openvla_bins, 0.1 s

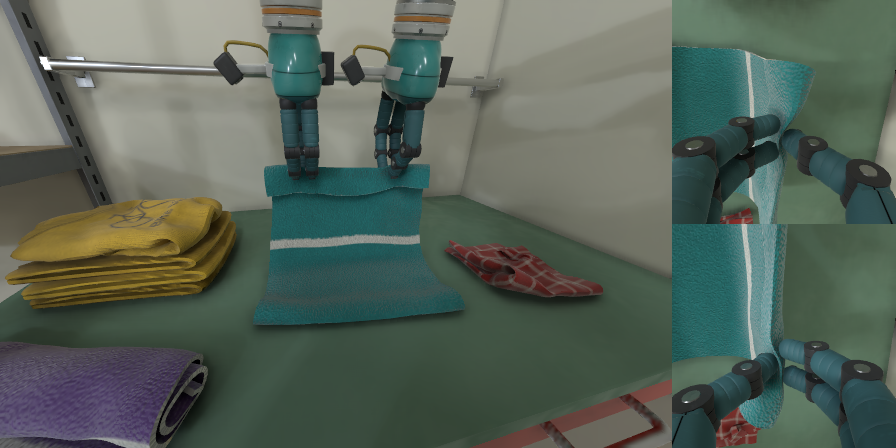R 84 -91 345, -4 77 64, -17 -64 75, 1, tips 0 -13 146, 12 5 146, -12 5 146. L -48 -84 328, -3 77 64, -14 -64 76, 1, tips 0 7 145, 12 -11 146, -12 -11 146. Base. Head 0 24. Camera 1072, 0 -91 -41

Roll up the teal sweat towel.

127 132 133 128 128 128 0 128 128 128 128 128 128 128 128 128 128 132 133 129 127 128 0 128 128 128 128 128 128 128 128 128 128 128 128 128 128
